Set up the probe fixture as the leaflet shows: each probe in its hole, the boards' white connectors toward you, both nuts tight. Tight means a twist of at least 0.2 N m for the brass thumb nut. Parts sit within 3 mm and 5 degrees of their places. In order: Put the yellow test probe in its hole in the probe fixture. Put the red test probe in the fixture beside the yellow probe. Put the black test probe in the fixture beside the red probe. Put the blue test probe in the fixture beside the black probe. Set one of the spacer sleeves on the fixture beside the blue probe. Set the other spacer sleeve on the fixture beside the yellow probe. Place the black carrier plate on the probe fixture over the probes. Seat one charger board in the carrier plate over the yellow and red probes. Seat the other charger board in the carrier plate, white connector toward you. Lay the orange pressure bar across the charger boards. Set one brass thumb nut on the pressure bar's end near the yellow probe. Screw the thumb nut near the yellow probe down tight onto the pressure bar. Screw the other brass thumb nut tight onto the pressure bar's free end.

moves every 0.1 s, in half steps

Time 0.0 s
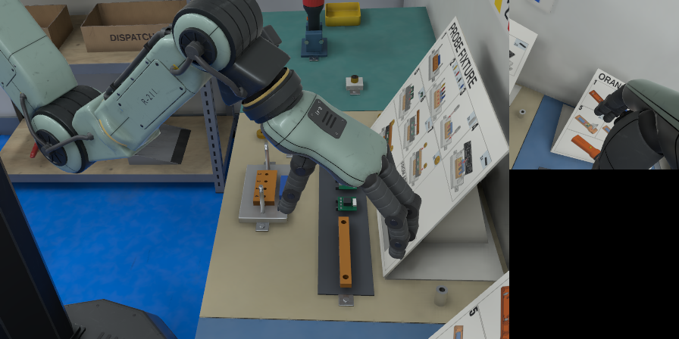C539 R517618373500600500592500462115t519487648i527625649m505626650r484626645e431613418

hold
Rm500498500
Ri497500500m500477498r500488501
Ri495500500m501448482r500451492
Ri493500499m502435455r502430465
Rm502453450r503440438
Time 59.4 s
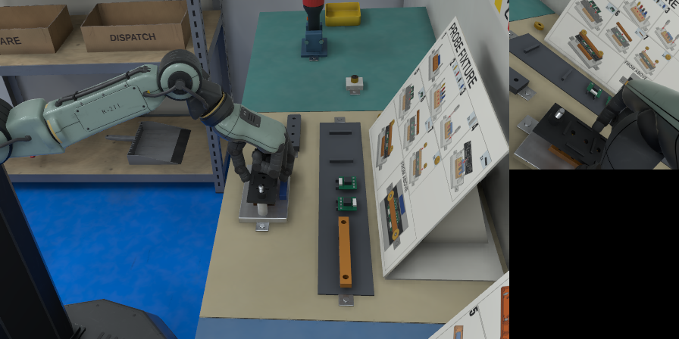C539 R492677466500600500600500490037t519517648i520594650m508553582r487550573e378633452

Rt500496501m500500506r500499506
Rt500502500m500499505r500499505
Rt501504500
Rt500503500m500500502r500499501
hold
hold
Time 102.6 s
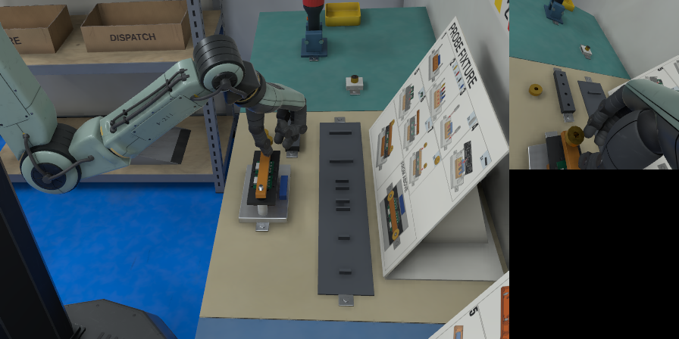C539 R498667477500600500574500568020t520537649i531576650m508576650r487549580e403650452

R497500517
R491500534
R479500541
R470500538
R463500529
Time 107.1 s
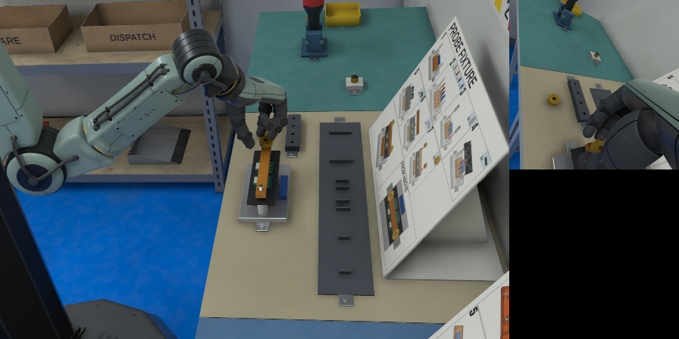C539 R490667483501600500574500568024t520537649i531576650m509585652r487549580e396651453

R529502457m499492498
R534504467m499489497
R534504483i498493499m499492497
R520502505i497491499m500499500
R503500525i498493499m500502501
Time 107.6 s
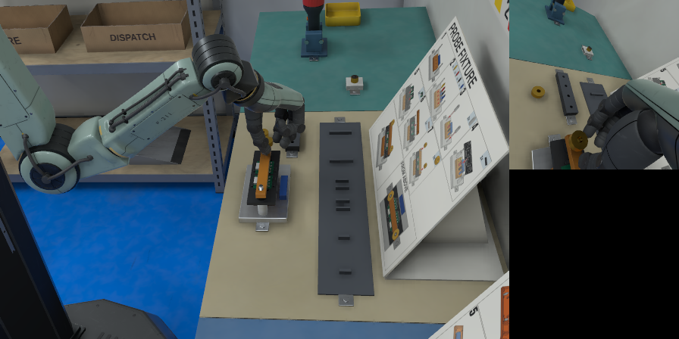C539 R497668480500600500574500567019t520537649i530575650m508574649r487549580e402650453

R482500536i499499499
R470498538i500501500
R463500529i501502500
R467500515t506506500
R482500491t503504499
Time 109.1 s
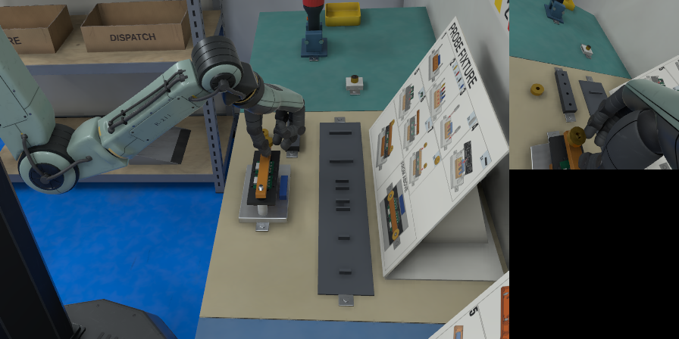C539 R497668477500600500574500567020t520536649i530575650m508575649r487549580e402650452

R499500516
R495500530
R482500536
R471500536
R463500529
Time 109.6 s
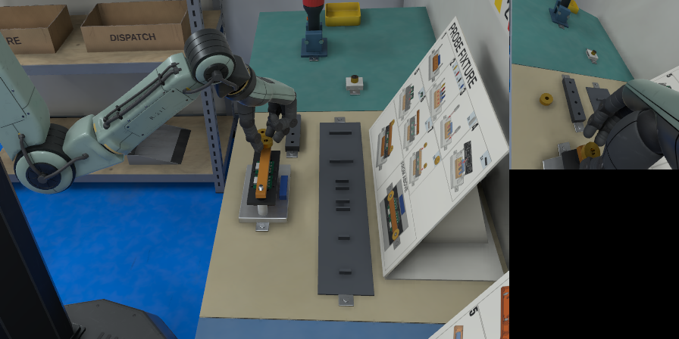C539 R493668485500600500574500567025t517532649i531576649m508575649r487549580e399650454

R467500515t506506499
R480500490
R496500472t500501500
R515502460
R530502455m500492498
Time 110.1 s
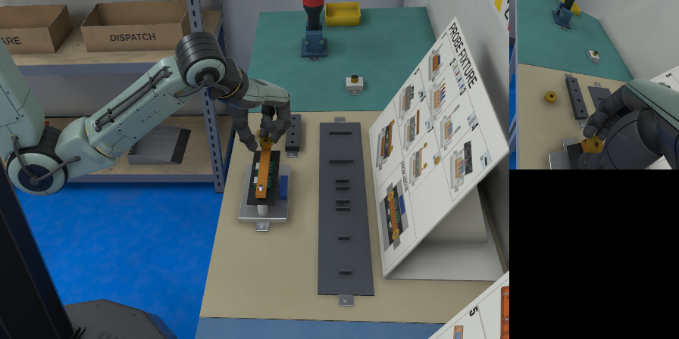C539 R492668481500600500573500568025t520537649i531579650m508583652r487549580e396651453

R535502466m500489497
R535502482m500492498
R520502503i498491499m500499500
R501500524i499493499m500502501
R483500539i500499500
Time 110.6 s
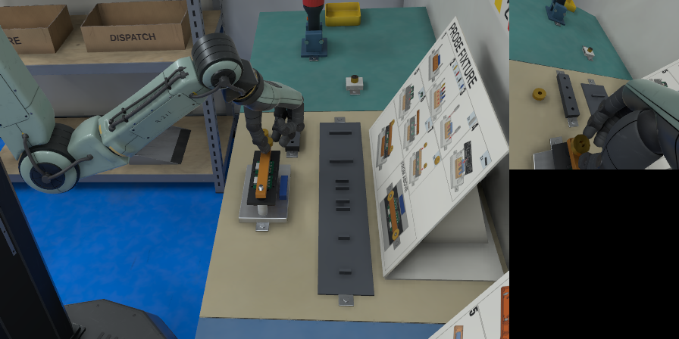C539 R497668481500600500574500567020t518535649i530574650m508575650r487549580e402650453

R470498538
R463498529i500502500
R467500515t505506499
R482502491
R497500470t501501500
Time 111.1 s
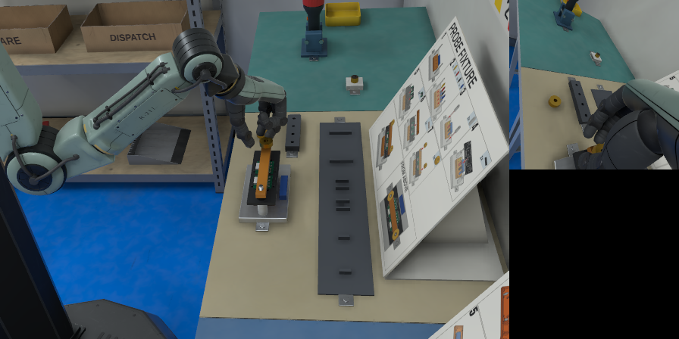C539 R489668485500600500574500568022t520537648i530575650m509580651r487549580e395651454

R516500458m499498499
R530502455t499499500m498493497
R534504467m498489496
R534502483m500493497
R520502505i499491498m500499500
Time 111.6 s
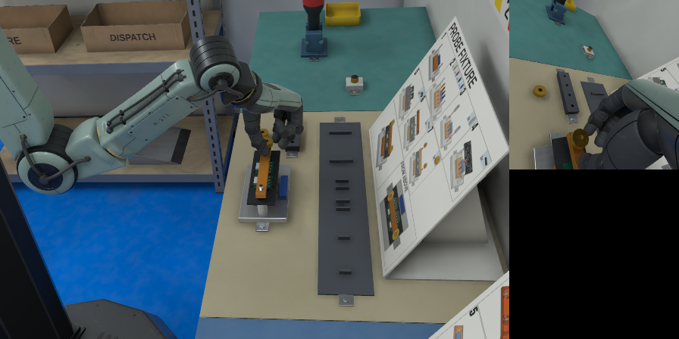C539 R497668478500600500574500567020t519536648i531578650m508574648r487549580e402650452

R504500524i499493499m501502501
R482500536i500499500
R470498538
R463500529t505503500i500502500
R467500515t506507500
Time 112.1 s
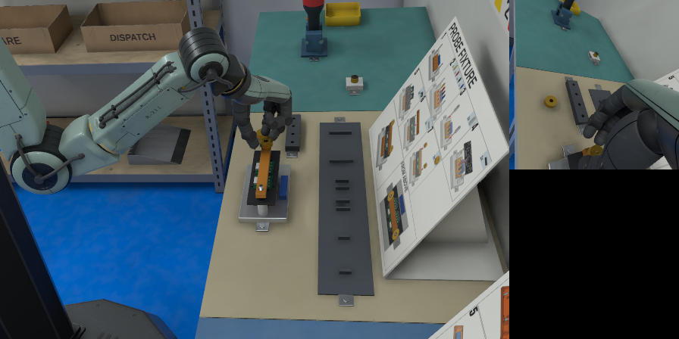C539 R491668486500600500574500567022t519535649i530575650m509576650r487549580e398651454

R480500490
R497500470t500501500
R516502458
R530502455m498492498
R534502467m498489497
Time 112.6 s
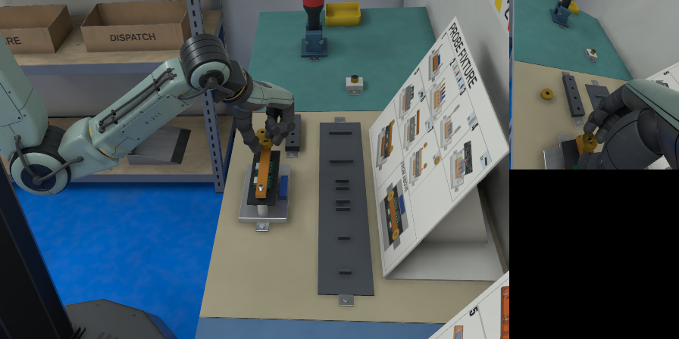C539 R494668480500600500573500568024t520537649i532583651m508578650r487549580e398651453

R534502483m499491498
R521502504i498491499m500499500
R503500525i499493499m500502501
R482500536i500499500
R470500538
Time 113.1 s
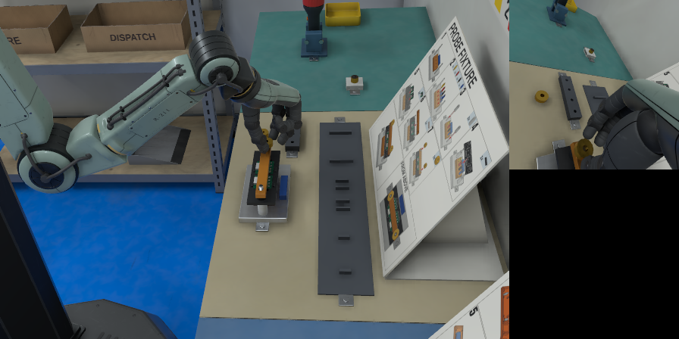C539 R495668483500600499574500567023t513533649i530574650m508575650r487549580e401650453

R463500529i501502500
R466500517t509506499
R481500493i500501500
R495500474t500501500m501500500
R508500468
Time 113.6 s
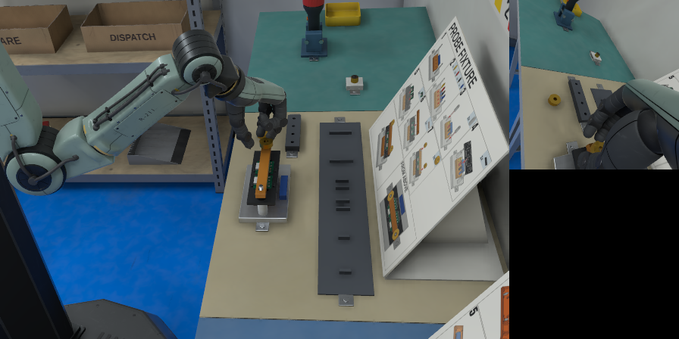C539 R490668484500600500573500568024t521537648i531576650m510584652r487549580e395651453

R517502473m500493497
R521504485m498489496
R517504499m498487496
R512502500m498489497
R503502499
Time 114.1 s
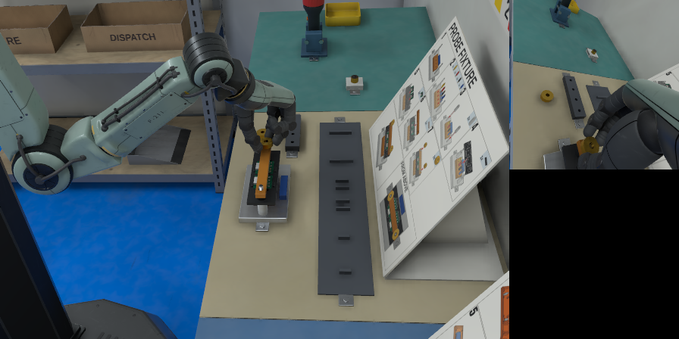C539 R494668482500600500574500568021t520536649i531577650m508575649r487549580e399651453

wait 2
Ri500499500m500498499
Ri500496500m501500500
Rm501501500
R500500500t501514496i499495498m500494498r500500498
Rt503528490i498488495m499487494r500500496
Rt503533487i498486494m499484493
R500500500500502500500t502526491i498489496m499488495r500500496
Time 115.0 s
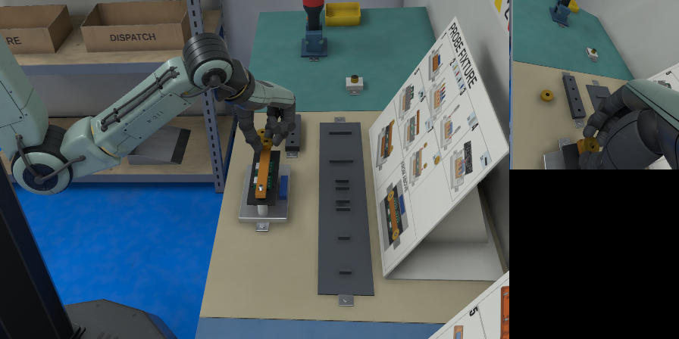C539 R493669482500600500574500567017t520538648i531574649m508574649r487549577e399651453

R500498500500518500500r500500497
R500498500500534500500m500488495r500500497
R500498500500550500500r500500497
R500498500500562500500
R500500500500566500500t506525491m499486494r500501497
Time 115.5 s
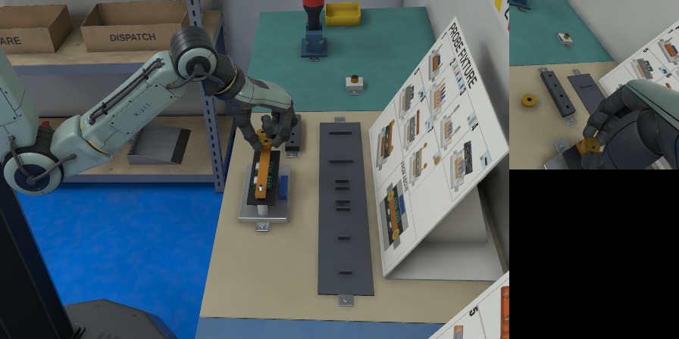C539 R493669482499600500593501537016t516539648i531574649m508575649r487549572e393652454

R501498498498568499500
R501498498498568499500t509524491i498490497r500501497
R503498499498564499500t509526490i498489496m500486494
R501498498500552500500t510529488i497487496m500484493r500501498
R501498498500536500500t511533486i497486495m499483492r500502499
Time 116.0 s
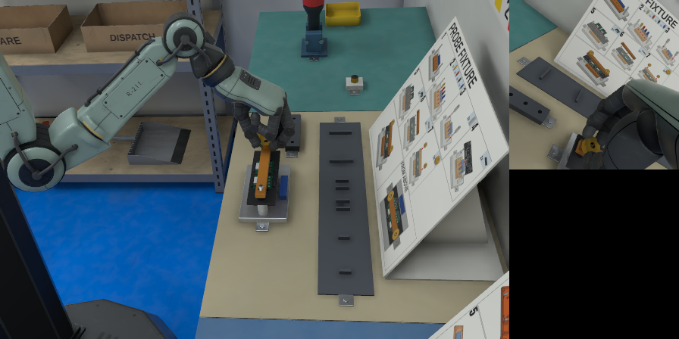C539 R493669483500600500598500479014t515540647i532573649m508575649r487550568e392652457

R502498497500530500500t512534485i497485494m499481491
R502498497500526500500
R502498497499516502500
hold
Rt513535485i496486495
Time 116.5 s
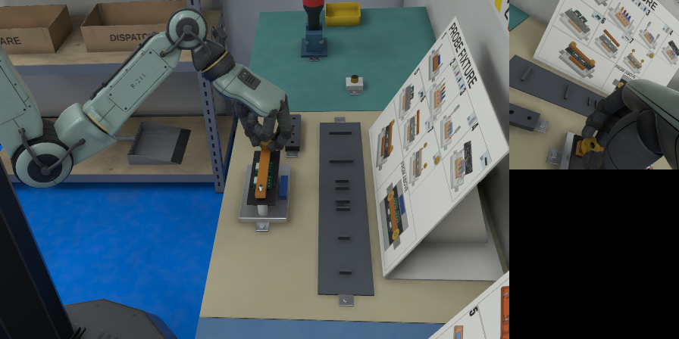C539 R493669483500600500593500462014t516540648i532572648m509574649r487552568e394651459

R501498498500502500500
hold
Rt514535484
Rt511527490i497489496m498486494
Rt504509498i499496499m499495498
Rt500499500i500501500m501500500
Rm501501500
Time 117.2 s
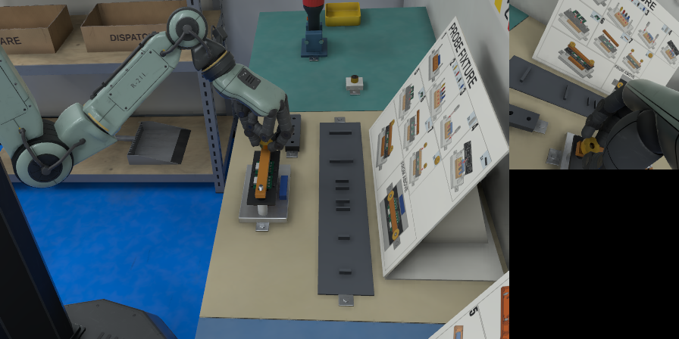C539 R493668483500600500592500461017t515538648i533573649m509575649r487552568e394651459

R499500497500496500500t501500500i500501500m501501500
R499500497500484500500t501501500i500501500m500501500
R498500499500470500500t501499500i500503500m500503500
R500500500500452500500t500497499i500504500m500504500
R501500498500438500500t500497499i500504500
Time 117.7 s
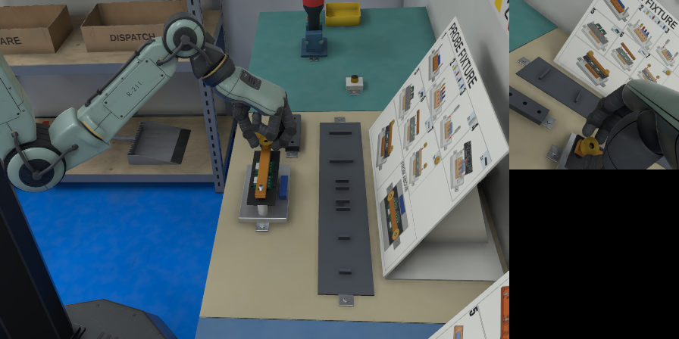C539 R493668482500600500599500489024t516535648i533577649m509579649r487552568e392652457

R499500497500432500500i500501500m500501500
R498500499502428501500t501499500i499499500r500499502
R500500500502430501500t502499501i499500500r500498506
R503500499501434498500t503499501i498501500r500499506
R501500498501446498500i499501501r500499506
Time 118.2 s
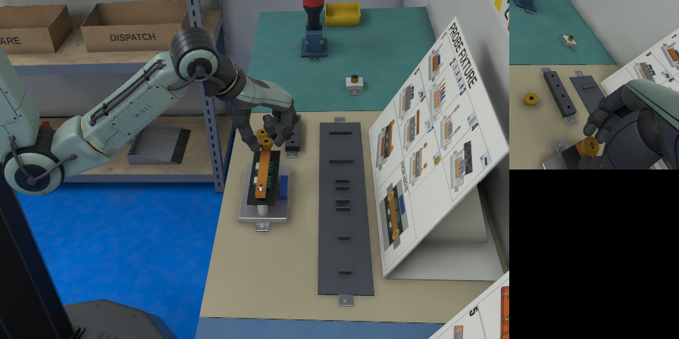C539 R494668482501600499586500551027t518533648i531578649m509579649r487550574e394651454

R501498498502470501500i499501501r500499505
R500500500m499500500r500498505
hold
hold
Rt501502501i500497500m500498501r500500501
Rt501504501i500494500m500496501
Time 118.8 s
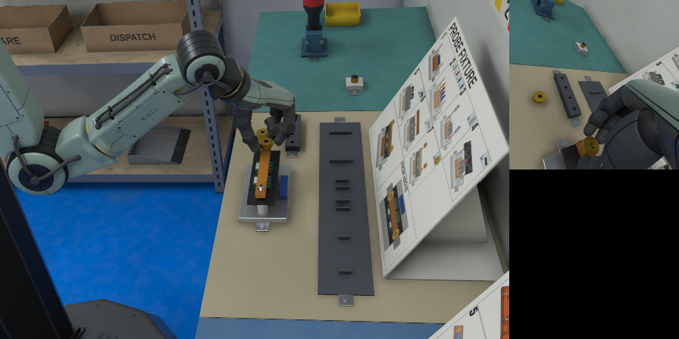C539 R493668482500600500582500558027t519533649i531578650m508579650r487548579e396651453

Rt501505500m500496500
Rt500506500m500494500
Rt500506499i500500499m500494499
Rt500504499i499496499m500498499
Rt502518494i498489497m500493496r500500498
Rt503528490i497484495m499488494r500500496
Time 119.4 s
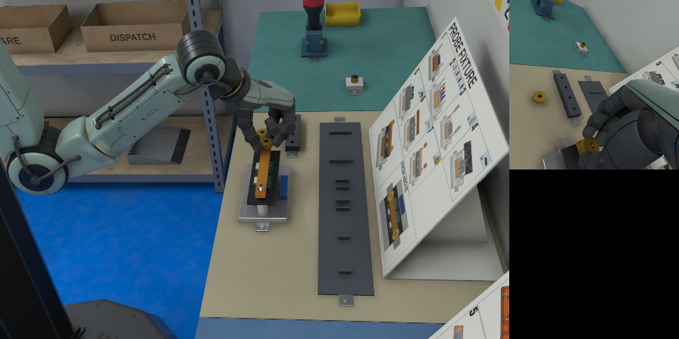C539 R493668482500600500582500558017t520538649i531574650m508574650r487548579e396651453

R500500500500504500500t503527490
R500498500500516500500t503528490i498484495m499487495r500500496
R500498500500530500500t503528489r500500497
R500498500500542500500t504529489i497483494m500487494r500500497
R500498500498550499500m500487494r500501497
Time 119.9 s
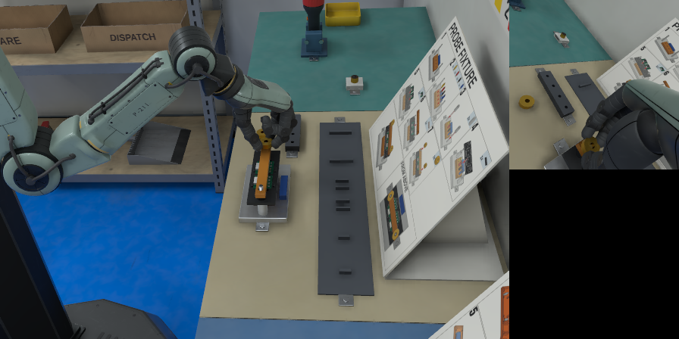C539 R493668482499600500594500535014t516540648i532572650m508574650r487548573e393652454

R500500500498550499500t507531488i496484494m500486494r500501497
R501498498500542500500t510534485i496483493m499483492r500501497
R500498496500524500500t513537484i496482493m499481491r500501497
Rt516537484
R501498494m499480490r500501498
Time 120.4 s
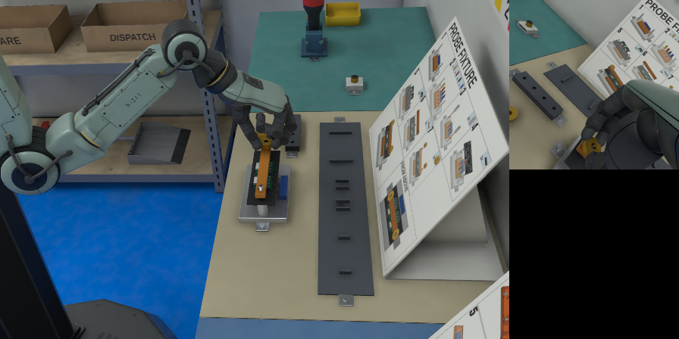C539 R493669483500600501599500512013t511540648i532570649m508575650r487550569e390652455

Rt517537484r500502499
R501498494499506502500
R501498494499520502500t518537484
R501498494498530499500
R500498496498534499500t519537484
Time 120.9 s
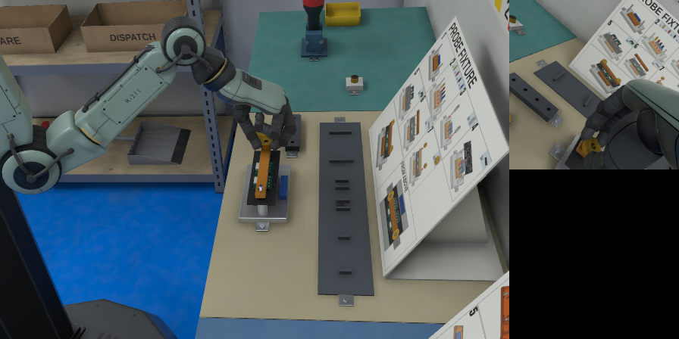C539 R493669483500600500600500498013t512540648i532570650m506575650r487552568e391652455

R500498496499536502500
R501498494499536502500
R501498494500536500500t520537483i495482492
R500498496500536500500
R499498497499532502500t522538482i495480491m500483492
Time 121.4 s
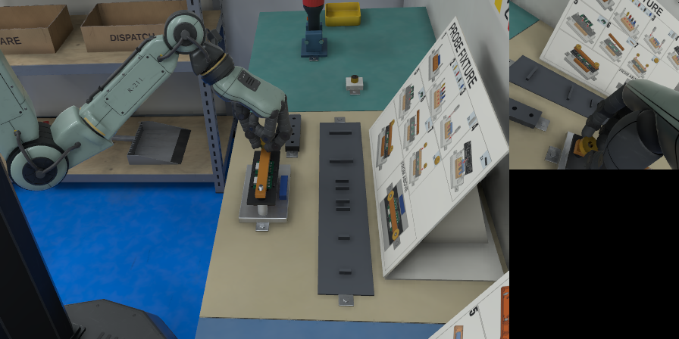C539 R493669482500600501594500467011t514541648i532573650m506568647r487552568e393651457

R502498504499518502500i495476490m501490495
R502498504
R502498504500502500500
hold
Rt515525491i495483494m500493497
Rt504506499i498496499m500498500
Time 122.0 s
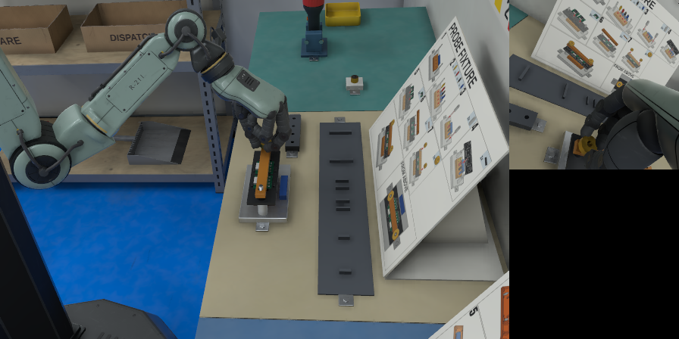C539 R493669482500600500592500462010t514541648i534573650m508569647r487552568e394651458

Rt500499500i500501500m499500500
Rm500500499
R501500506499496502500t501500499i500501499m500501499
R500500504500482500500t502500500i500501500
R501500503500466500500t502498500i500504500m500504500
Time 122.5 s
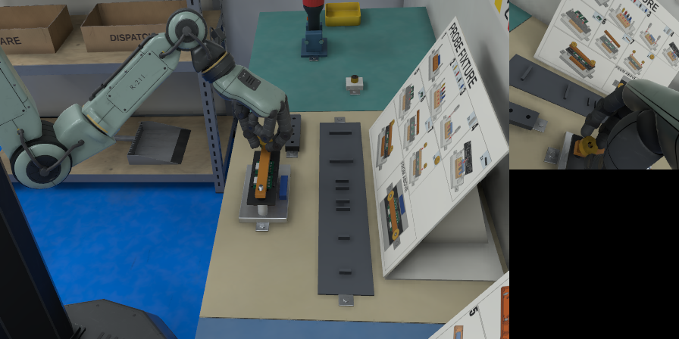C539 R493668482500600500594500467015t513538648i534575650m507571647r487552568e393651458

R501500503502446501500t504494500i499507500m500509501r500498504
R501500503502432501500t506493501i497504500m501512503r500499506
R502500501500430500500t505496501m501511503r500499506
R500500500500430500500t503499501i498499500m501503502r500499506
R498500499501430498500t501501500m500498500r500498505
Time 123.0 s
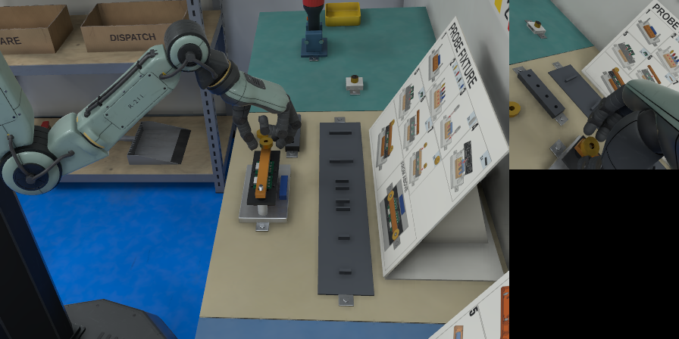C539 R493668482499600499597501525031t519532649i531580650m508584650r487550575e392652455

R499500497503436499500m500495500r500498505
R501500498502450501500
R501500498500474500500
R500500500
hold
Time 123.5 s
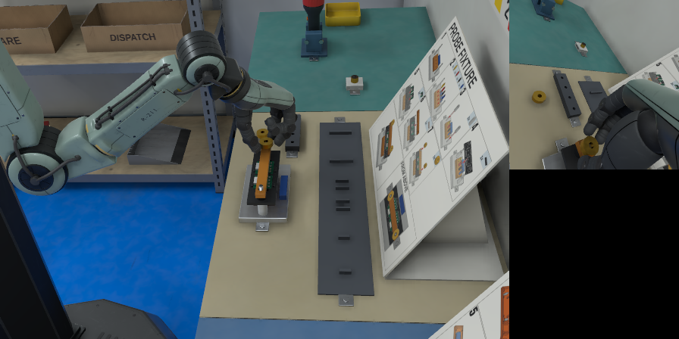C539 R494668482500600500581500558027t519533648i531579650m508579650r487548580e396651453

hold
Rt500502500i499496500m500496500
Rt500504500i499495500m500494500
Ri500495500m500494500
Rt500504500i500494500m500499499
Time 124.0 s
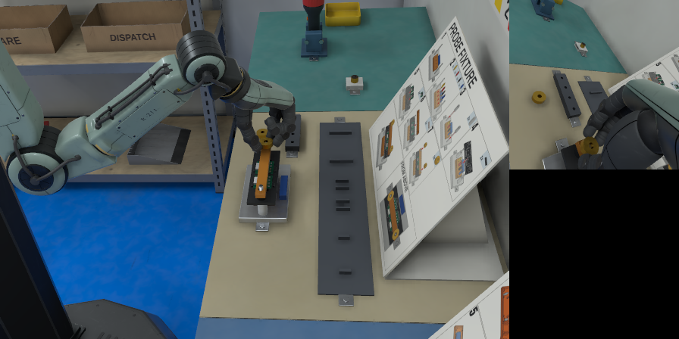C539 R494668482500600500582500558021t519535649i531576650m508575651r487548580e396651453

Rt500504499i500497499m500496498
Rt502519494i498491496m499489495r500501497
Rt503527491i498487495m499485494r500500496
Rt503525491
R500498500500506500500t502525491i498487496r500500497
R500498500500520500500r500500497
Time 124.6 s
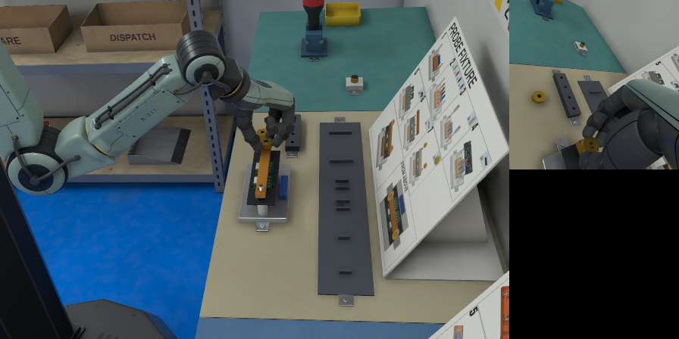C539 R494668482500600500583500556017t520538648i531574650m508574650r487548576e396651453

R500498500500534500500r500500497
R500500500500544500500m499486494r500500497
R500500500500550500500t504524491r500501497
R500498500500548500500t506524492r500501497
R501498498500538500500t508524492r500501497
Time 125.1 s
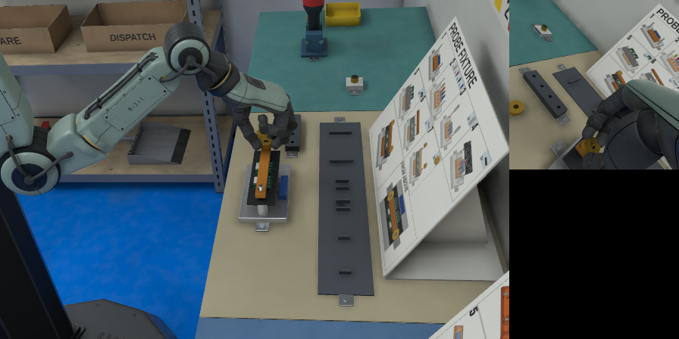C539 R493669483500600500598500520014t514539647i531572649m507574650r487549571e391652455

R501498498498520499500t511527490i497487495m500484493
Rt512531488i497486495m500482492r500501498
R500498496t514534486i497485494m499480491r500502499
Ri496485494
R499498497500506500500t514534485
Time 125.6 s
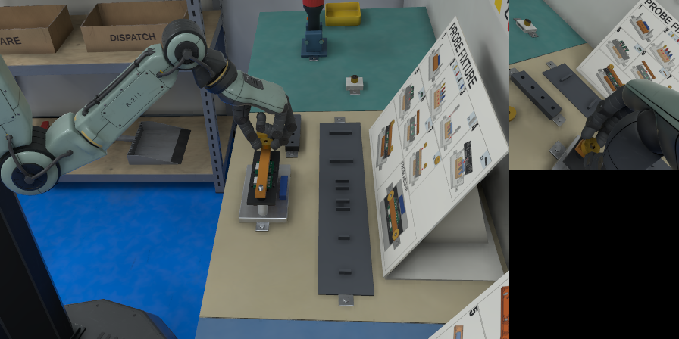C539 R493669483500600500599500511013t514540647i532571649m507573650r487551568e391652455

R499498497500520500500i496484494
R500498496499530502500
R500498496499534502500t516534485m500480490
R500498496500536500500
R500498496500536500500t519534486
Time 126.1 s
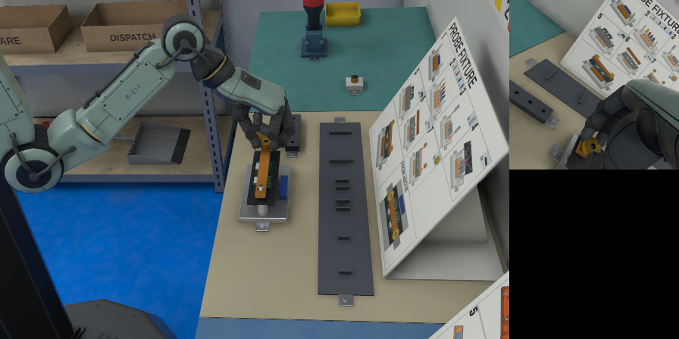C539 R493669483501600500599500487012t511541647i533569649m508574650r487552568e391652456

R500498496499536502500
R500498496499536502500t521534485i495486493m499478489
R499498494499530502500
R499498494499518502500t523534485
hold
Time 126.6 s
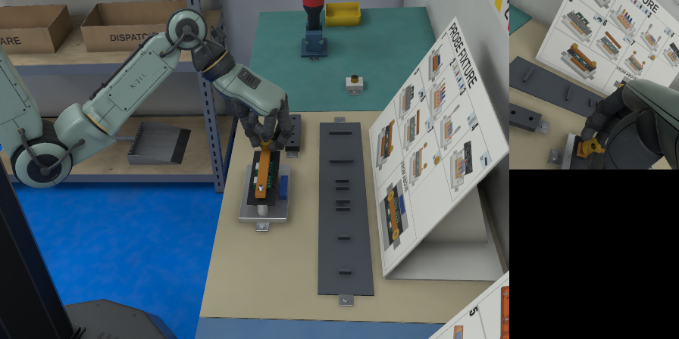C539 R494669483501600500593499463012t510540647i532569648m508575650r487552568e394651458

Rt524535484i495485494
hold
Rt515520494i497491497m499487495
Rt501502500i500497499m500499500
R500498500t497500499i501498499m500502500
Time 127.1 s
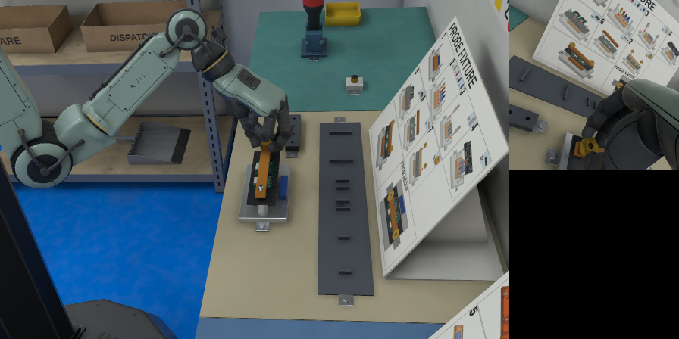C539 R493668482501600500593499462015t513539647i532572650m508574650r487552568e394651458

hold
Rt499500499i500499499m500502500
Rm500502500
R499488502t500496500i500503499m500505500
R500470504500496500500t505491501i499509500m500507500r500498505
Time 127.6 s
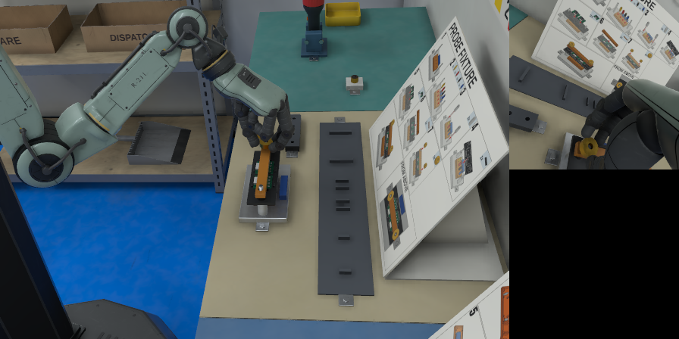C539 R493667482500600500592500461019t510537647i533574649m508578650r487552568e395651459

R499462525500486500500t507491502i499512501r500497508
R497474562500470500500t507495502i498507501r500497508
R493496592500458500500r500499506
R490518604502454501500t502500500r500500504
R491534602502450501500t502500500
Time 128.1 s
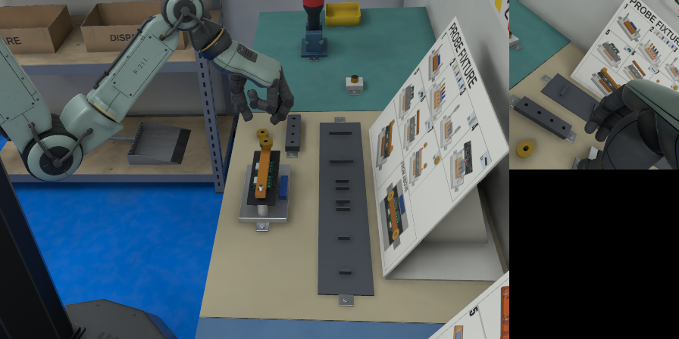C539 R492664500500600499599500489035t518529649i531583650m508583650r487548578e398650462

R494550593502444501500
R496558571502452501500m500500499r500500501
R497556536503470499500
R498542511503486499500
R500520500503494499500
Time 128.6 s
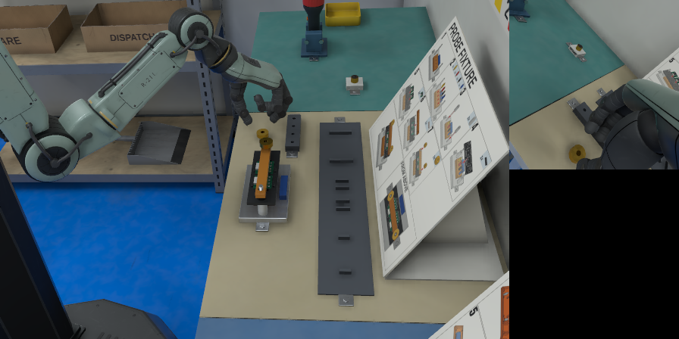C539 R491677516499600499597501524035t519529649i531583650m508583649r487548580e395651462

hold
hold
R500520500
R500540500
R499542497
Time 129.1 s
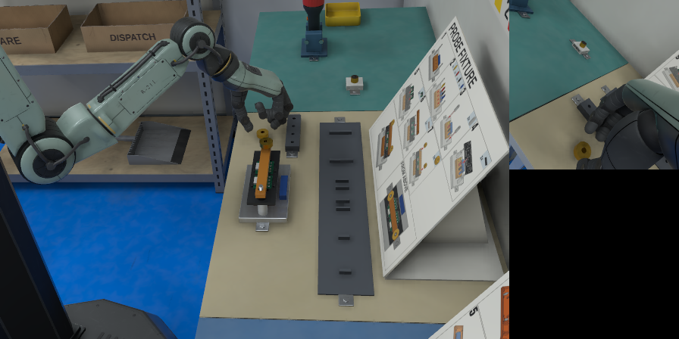C539 R491682516499600500597501525035t519529649i531583650m508583649r487548580e394651461

R499532497
R500518500
hold
hold
Rt500502500i500499500m500499500
Rt500505500i500496500m500496500
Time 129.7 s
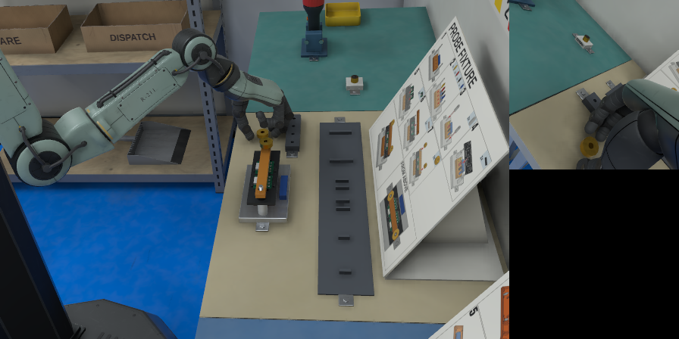C539 R491686515500600500597500525034t519529649i531583650m508583649r487548580e393651460

hold
Rt500505500i500496500m500496500
Rt500505500i500496500m500496500
Rt500505500i500496500m500496500
Rt500505500i500496500m500496500
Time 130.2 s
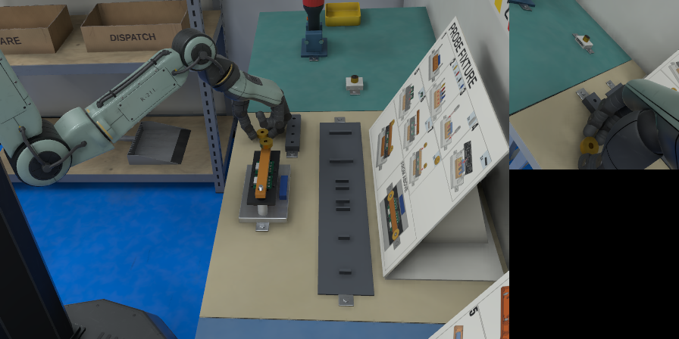C539 R491686515500600500597500525022t519536649i531576650m508576649r487548580e393651460

Rt500505500i500496500m500496500
Rt500500499i500501500m500496500
Rt500504499i499499500m500499500
Rt501510497i499496498m500498498r500500498
Rt501514497i499494499m499497498r500500496
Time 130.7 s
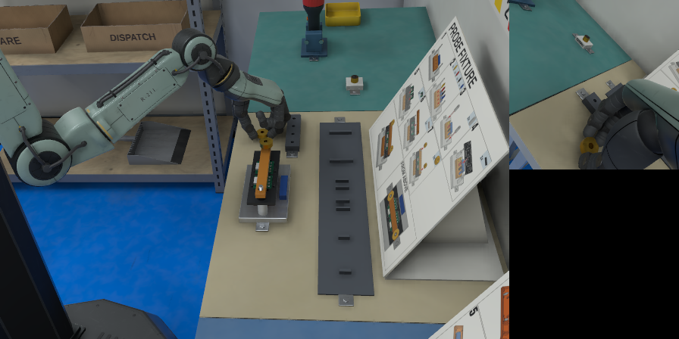C539 R491686515500600500597500525019t519537649i531576650m508574649r487549579e393651460

R498498499t501514496i499494498m499495498
R500478496t501511498m500496499r500500496
R500454488t501510497r500500497
R501432468500496500500i499493498m500495498r500500497
R499424445500494500500t501512497r500501497
